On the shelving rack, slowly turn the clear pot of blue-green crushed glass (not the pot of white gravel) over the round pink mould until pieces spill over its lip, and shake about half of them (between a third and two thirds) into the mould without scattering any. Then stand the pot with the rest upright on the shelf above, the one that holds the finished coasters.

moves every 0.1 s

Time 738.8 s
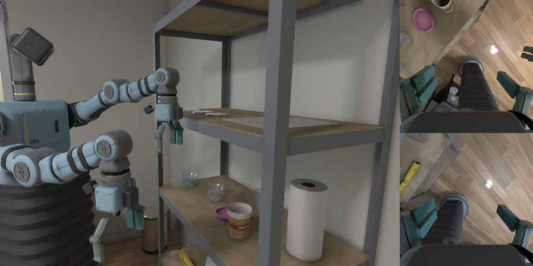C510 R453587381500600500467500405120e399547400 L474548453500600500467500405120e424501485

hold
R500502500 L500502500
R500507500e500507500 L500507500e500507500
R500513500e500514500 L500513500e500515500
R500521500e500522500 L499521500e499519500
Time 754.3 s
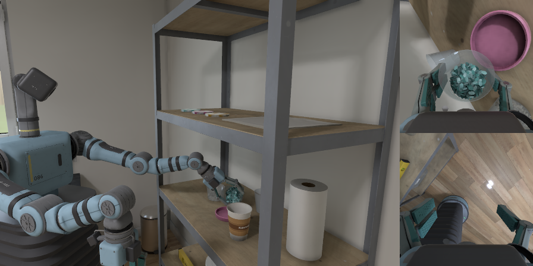C510 R453620381500600500467500405120e399579400 L537614505571570505431569523083e436579513

L499498496505505496500
L498499496505505496500
L498499496505505496500
L498499496506504496500
L498499496506503496500
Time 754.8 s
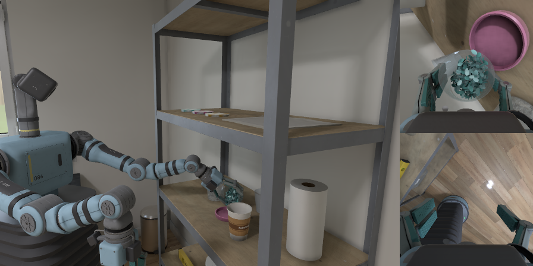C510 R453620381500600500467500405120e399579400 L536613504576565505438570535083e434586512

L498499496505502496500
L498500496505502496500
L498499497504501497500
L498499498503501498500
L493499496
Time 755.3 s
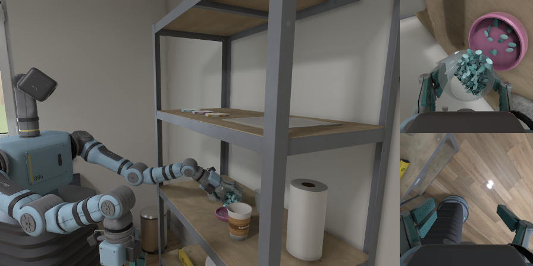C510 R453620381500600500467500405120e399579400 L535613502580560508443570543083e432590511

L490500496500500499500
L502501505500500499500
L515501513501500499500
L508499500
L493499483
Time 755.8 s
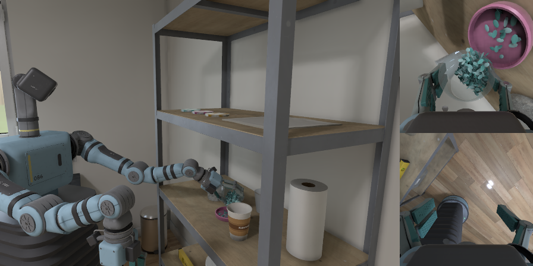C510 R453619381500600500467500405120e399579400 L536613503581559508444571543083e432589511

L497499494501500499500
L506499513
L498499509
L485499494500500499500
L495500498501499499500
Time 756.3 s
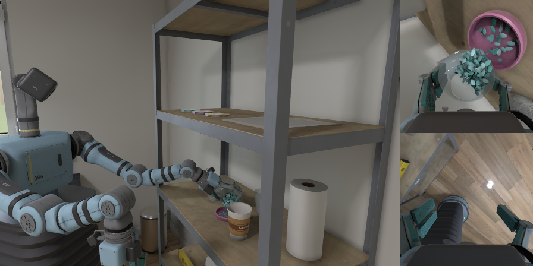C510 R453620381500600500467500405120e399579400 L535613502581558508445571544083e430594511

L512500509
L508499499501500500500
L494499483
L493499491
L502499509
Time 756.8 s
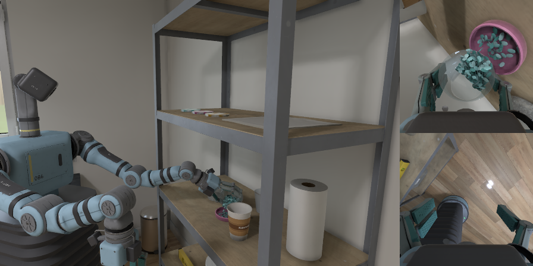C510 R453620381500600500467500405120e399579400 L534613499582557510446571545083e430592509

L505498513
L503499508
hold
hold
hold
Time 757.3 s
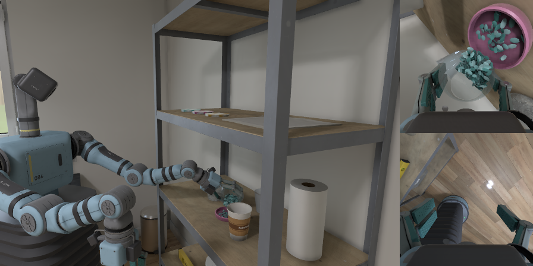C510 R453620381500600500467500405120e399579400 L536613503582557510445571545083e431591511

hold
L499499499
L499499499
hold
hold
L495499491501500499500
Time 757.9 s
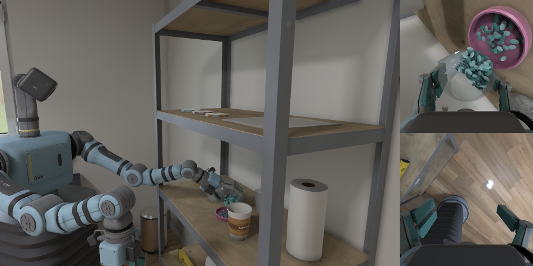C510 R453620381500600500467500405120e399579400 L536613502582557510445571545083e431591511

L493499485
L502500498501500499500
L512501511501500499500
L506500500
L494499483501500499500
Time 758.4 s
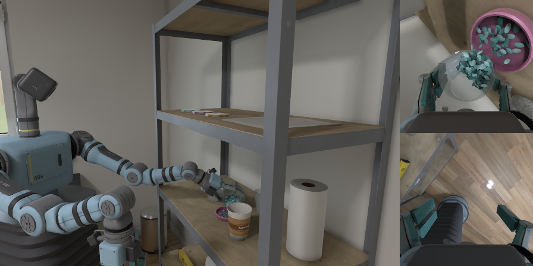C510 R453620381500600500467500405120e399579400 L537613501583555510447571546083e432590509

L493498490
L502498511
L513501528
L517503531501500500500
L502501514
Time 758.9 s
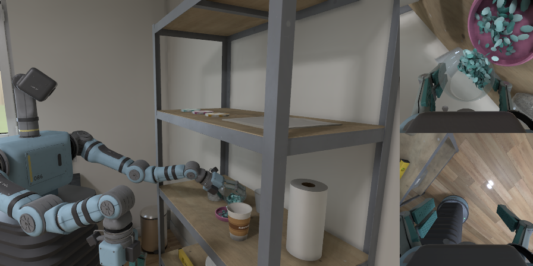C510 R453619381500600500467500405120e399579400 L540614507583555512447570547083e433587512

L485497495501500499500
L494498496
L513500507501500499500
L512500496
L500498481
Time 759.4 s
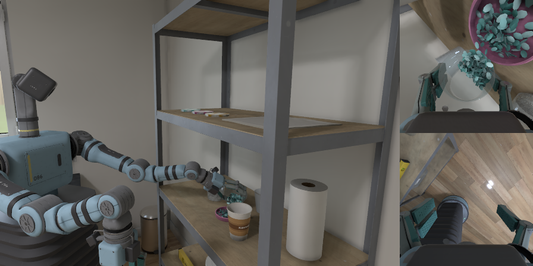C510 R453620381500600500467500405120e399580400 L540614504583554512448571548083e434586512

L499499494501500499500
L503501517
L493500513501500499500
L480498494
L489499490
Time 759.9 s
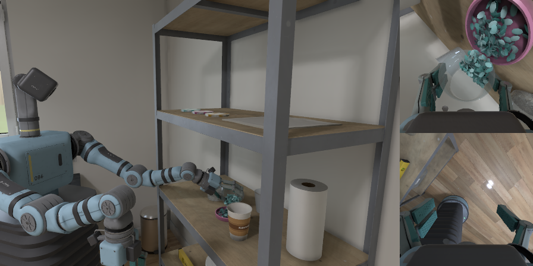C510 R453619382500600500467500405120e399579400 L536613505584552512449571549083e430593512

L507501498
L512501502
hold
hold
hold
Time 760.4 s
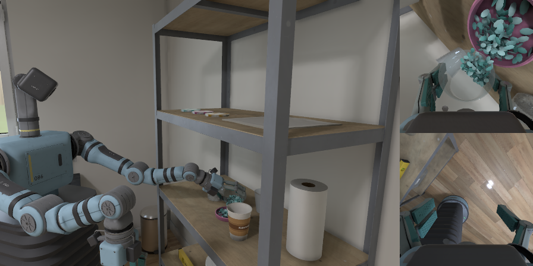C510 R453620381500600500467500405120e399579400 L539614505584553513449570549083e432589511

hold
hold
hold
hold
hold
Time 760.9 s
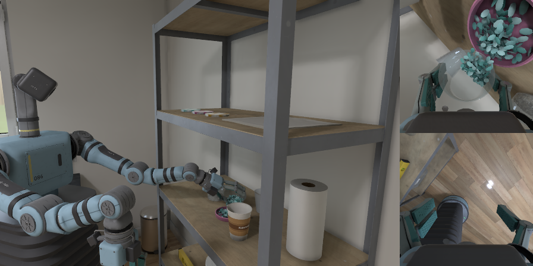C510 R453620381500600500467500405120e399579400 L539614505584552513449570549083e432589511

L495499498
L491497493
L489497481
L491498473501500499500
L499500492
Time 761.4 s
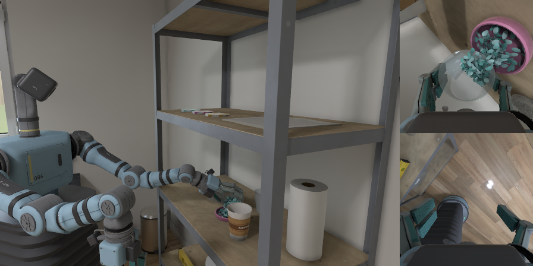C510 R453619381500600500467500405120e399579400 L535613497585552513449571550083e430593507

L505501514501500499500
L496500509
L484499491501500499500
L491499492
L506499504
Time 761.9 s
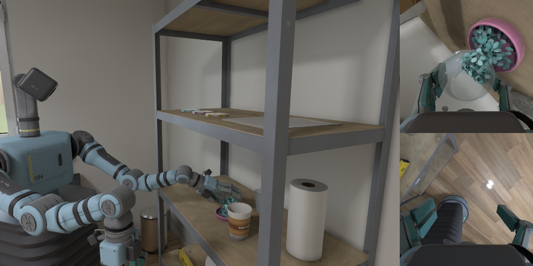C510 R453619381500600500467500405120e399579400 L534613499585550514450570551083e427596507

L510499508
hold
hold
hold
hold
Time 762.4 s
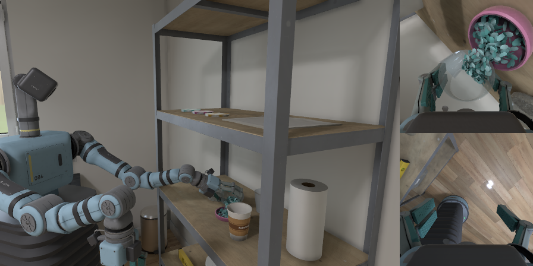C510 R453619381500600500467500405120e399579400 L536613501585551514450570551083e429594509

hold
hold
hold
hold
hold
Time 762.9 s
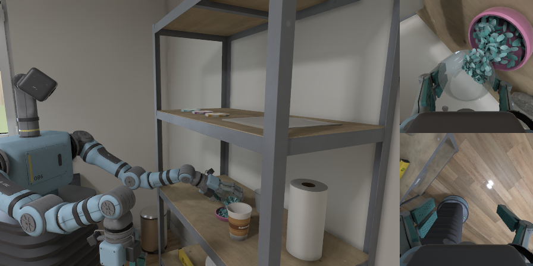C510 R453620381500600500467500405120e399579400 L536613501585551514450570551083e429594509

hold
hold
hold
hold
L500499502498500502500
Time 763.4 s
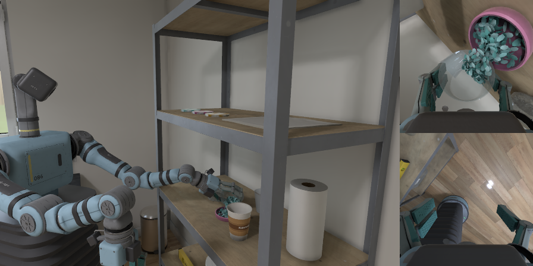C510 R453620381500600500467500405120e399579400 L536613501585551514450570550083e429594509

L501498503496500503500
L501497504493499505500
L501496506490498508500
L502494509487496510500
L502495509486495510500
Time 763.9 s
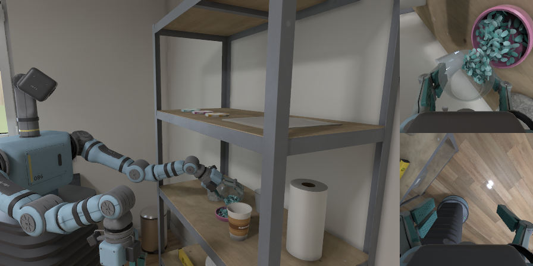C510 R453620381500600500467500405120e399579400 L537611504577563507439571536083e433587512

L501496509486492508500
L499497508486490506500
L498497508486488504500
L497496506485487501500
L494493500485488499500
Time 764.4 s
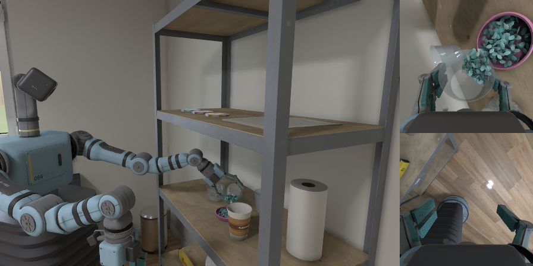C510 R453620381500600500467500405120e399579400 L536610508572570504430572504083e436579514

L491490493485489498500
L486484485484491498500
L482480478482492497500
L480478473482494497500
L478478470481494497500
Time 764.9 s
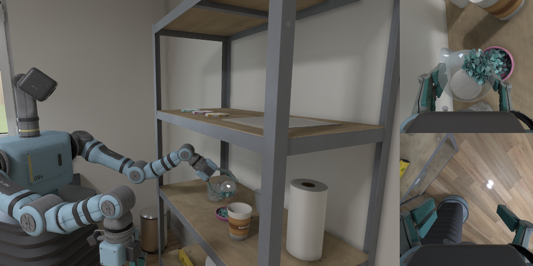C510 R453620381500600500467500405120e399579400 L528601498575566495436571473083e433589514

L477478470481494499500
L476478469481494500500
L476478469481494501500
L476479469481495503500
L475478469481495504500
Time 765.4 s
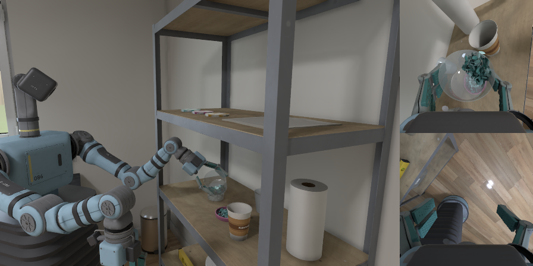C510 R453620381500600500467500405120e399579400 L516590483576563481440556443083e429594508

L475477469481495505500
L475476470481496506500
L476475470481497507500
L476472469482497508500
L476470468482497508500
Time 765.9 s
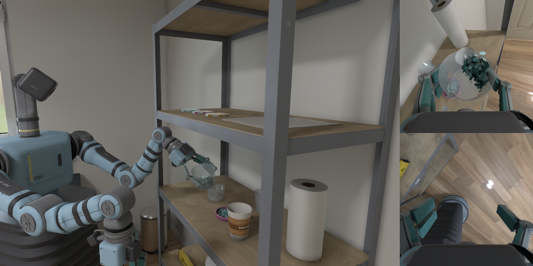C510 R453620381500600500467500405120e399579400 L503577468571563467440527425083e429590500

L474466467482497507500
L474464467484497507500
L475461467487498506500
L475458467489498504500
L477455469492498502500
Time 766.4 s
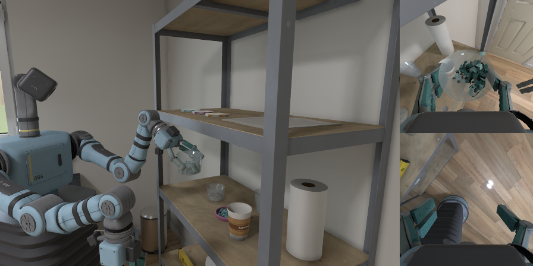C510 R453620381500600500467500405120e399579400 L490558451567560456444502417083e428579488

L479452472495498500500
L483449477497498499500
L486447484498497499500
L491444493499496499500
L497444502500495499500
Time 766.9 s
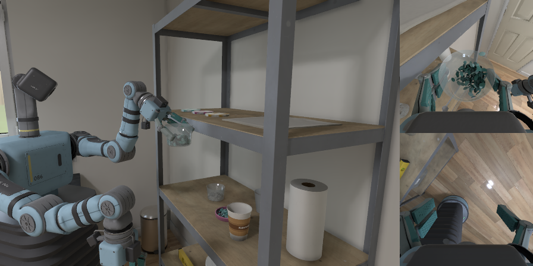C510 R453620381500600500467500405120e399579400 L484531443569559459449500414083e426556479

L503447513500495499500
L509449523499494499500
L516457533499493499500
L523466539500493499500
L529478543500493499500
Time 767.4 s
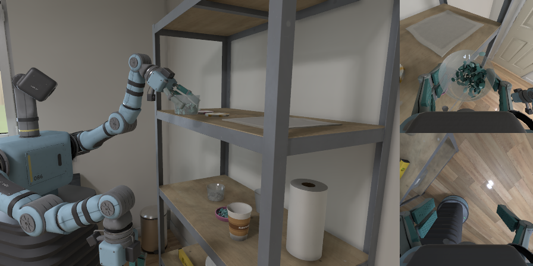C510 R453619381500600500467500405120e399579400 L491510456573560467458500409083e425530489

L531490543500493499500
L533501542500493499500
L531510537500494499500
L527516529500495499500
L521518521500496499500
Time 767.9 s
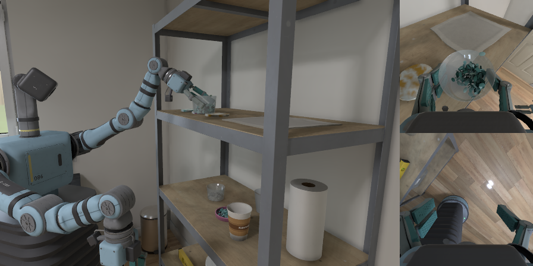C510 R453619381500600500467500405120e399580400 L504512473576559473467500406083e429527500

L514516514500497499500
L508512509
L504507505501499500500
L502503503
L501502501
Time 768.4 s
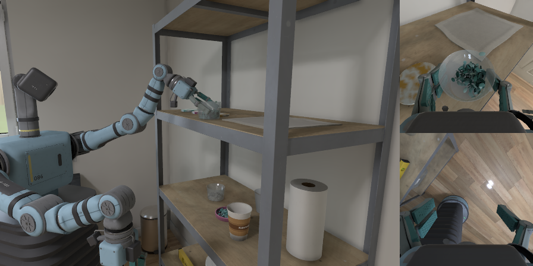C510 R453620381500600500467500405120e399579400 L509517478577559476470500405083e432533502

hold
hold
hold
L500500500500500500537
hold
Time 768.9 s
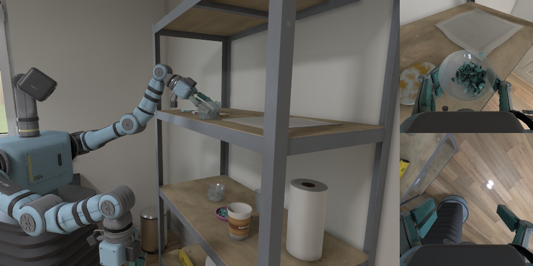C510 R453619381500600500467500405120e399579400 L509517478577559476470500405086e432533502

hold
hold
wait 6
L500500501
hold
hold
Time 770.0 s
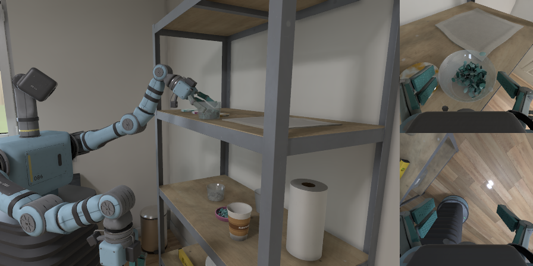C510 R453620381500600500467500405120e399579400 L509517478577559476470500405120e432533502

L497498501
L495494502
L491488503
L486483504
L482478505
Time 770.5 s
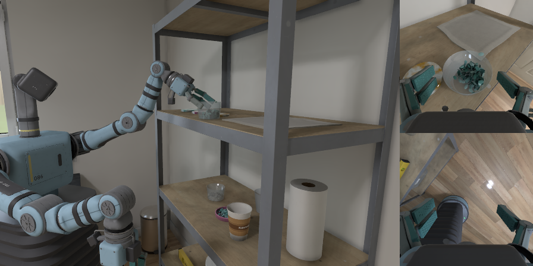C510 R453620381500600500467500405120e399579400 L506513479577559476470500405120e432531502

L480475506
L479473507
L480475507
L482477506
L484480505
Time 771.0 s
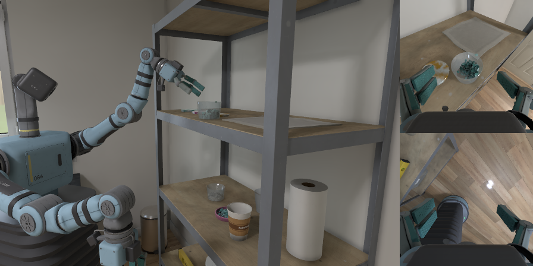C510 R453620381500600500467500405120e399579400 L496500482577558476470500405120e427521504

L489486503
L493491502
hold
hold
L500500500
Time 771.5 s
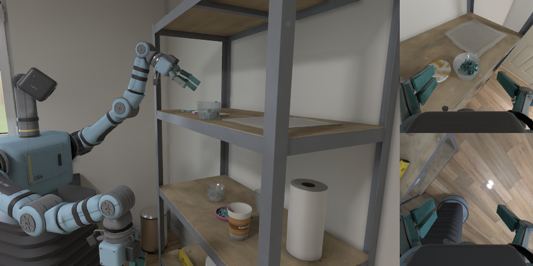C510 R453619381500600500467500405120e399579400 L493496483577559476470500405120e425517504

hold
hold
hold
hold
hold
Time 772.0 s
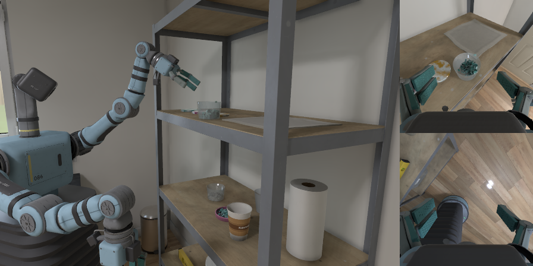C510 R453619381500600500467500405120e399579400 L493496483577559476470500405120e425517504

hold
hold
hold
hold
hold
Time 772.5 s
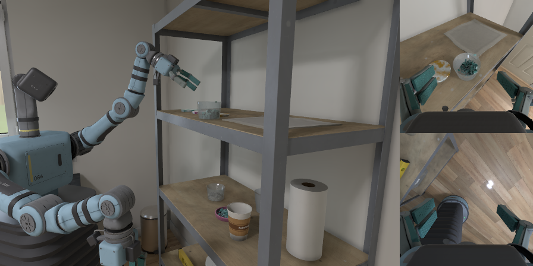C510 R453620381500600500467500405120e399579400 L493496483577559476470500405120e425517504

done
